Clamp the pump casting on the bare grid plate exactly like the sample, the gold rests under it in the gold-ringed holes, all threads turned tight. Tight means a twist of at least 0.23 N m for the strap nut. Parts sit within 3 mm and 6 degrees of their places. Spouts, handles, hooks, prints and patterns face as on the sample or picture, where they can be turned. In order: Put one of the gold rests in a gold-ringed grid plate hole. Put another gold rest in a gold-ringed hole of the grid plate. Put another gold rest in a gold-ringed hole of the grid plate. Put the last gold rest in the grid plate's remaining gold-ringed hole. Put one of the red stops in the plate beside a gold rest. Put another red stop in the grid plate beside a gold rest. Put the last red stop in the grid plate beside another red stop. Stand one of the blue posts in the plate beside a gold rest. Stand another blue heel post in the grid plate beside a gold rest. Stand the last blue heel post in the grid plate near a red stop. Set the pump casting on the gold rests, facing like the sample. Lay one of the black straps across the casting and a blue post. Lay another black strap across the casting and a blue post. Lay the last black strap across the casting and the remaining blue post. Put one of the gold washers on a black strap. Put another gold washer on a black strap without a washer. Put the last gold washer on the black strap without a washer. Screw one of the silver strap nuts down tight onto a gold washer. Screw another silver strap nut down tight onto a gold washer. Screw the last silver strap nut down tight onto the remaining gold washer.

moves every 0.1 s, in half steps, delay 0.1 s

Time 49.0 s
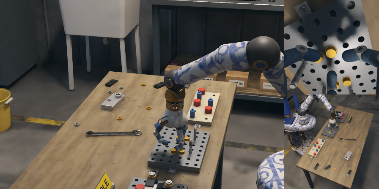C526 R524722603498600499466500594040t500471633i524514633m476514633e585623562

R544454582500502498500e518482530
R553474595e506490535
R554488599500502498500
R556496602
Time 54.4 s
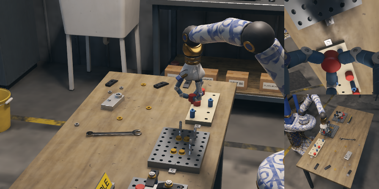C526 R543704650501600500460500592025t500479632i518510632m482510632e586620586

R423502408498488500500e485510456
R428504413498490502500
R440518428500492502500
R458534448500494500500
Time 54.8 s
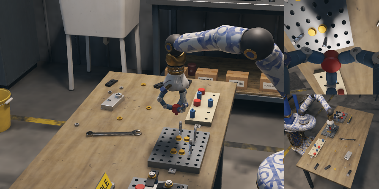C526 R526705630501600500453500588025t500479632i518510632m482510632e584622576

R477552473500496500500i490496494m510496495
R493566493
R502566500
R502554500
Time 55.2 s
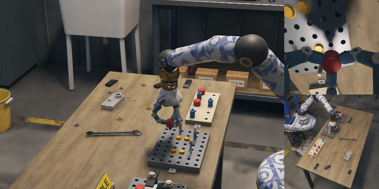C526 R522718625501600501451500587026t500479632i518510632m482510632e579626574

R502530500
hold
hold
hold
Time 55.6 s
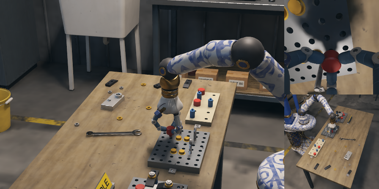C526 R522723625501600501451500587026t500479632i518510632m482510632e577628574

R500502500500500502500
R502504498500500504500
R502504498
R500504500
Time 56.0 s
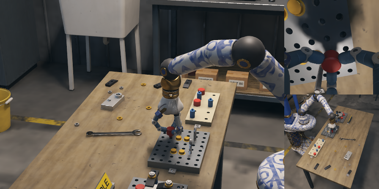C526 R522724625499600500451499587026t500479632i518510632m482510632e577628574

R500508500
R500508500
R500508500
R500510500
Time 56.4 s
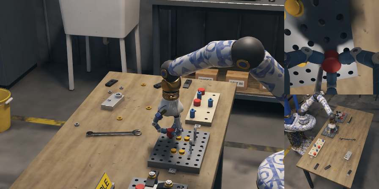C526 R522726625499600500451499587025t500479632i518510632m482510632e577628574

R500512500
R500510500
R500506500
Rm511496494
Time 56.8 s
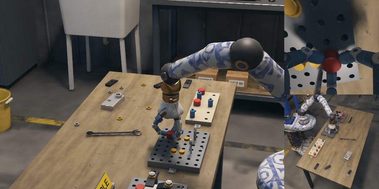C526 R522728625499600500451499587025t500479632i518510632m482510632e576629575

hold
hold
R500500500t500503499i495498497m506498497
Rt500499500i499500500m500499500
Ri501500500m499500500
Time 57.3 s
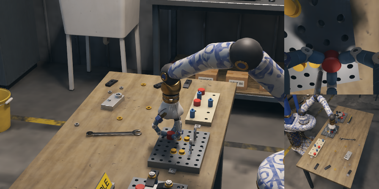C526 R522729625499600500451499587026t500479632i518510632m482511632e576629575

Rt500498500i501501500m499501500
Rt500498500i502501500m498501500
Rt500497500m498502500
Rt500496500i504503500m496503500
hold
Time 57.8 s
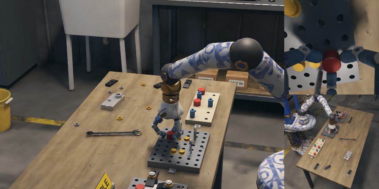C526 R522728625499600500451499587032t500475632i520512633m479512632e576629575

Ri503502500
Rm499500500
hold
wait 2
R500484500
